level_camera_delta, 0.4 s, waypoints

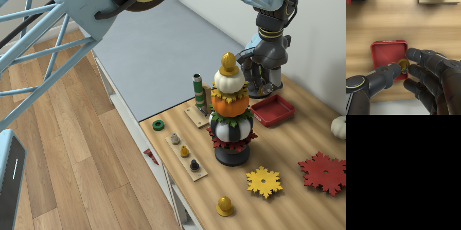R 176 620 752, -5 100 8, -37 -9 93, 10, tips 0 -16 175, 30 12 176, 0 18 178, -30 12 176. Camera 730, -10 68 73, 99 15 0

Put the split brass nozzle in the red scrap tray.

R536539493500512499490t500504498i500500500m500494498r500500500
